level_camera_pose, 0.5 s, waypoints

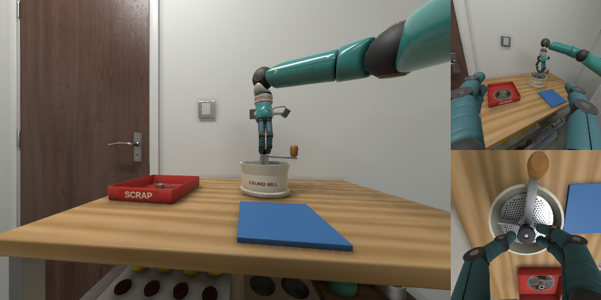R 128 -3 502, 1 100 0, -12 0 -99, 32, tips 0 -25 145, 12 24 146, -12 24 147. L -308 -177 145, 59 7 81, 81 -8 -58, 126, tips 0 75 145, 12 -74 147, -12 -74 147. Base. Head -25 0. Camera 141, 0 0 100, 100 0 0
R532499376501600500488500401032t500500500i500500500m500500500 L423456286559507581581492442126t500500500i500500500m500500500 B500500500 E500500

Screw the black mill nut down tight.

R532499375500600500582500443033 L423456286559507581581491442126
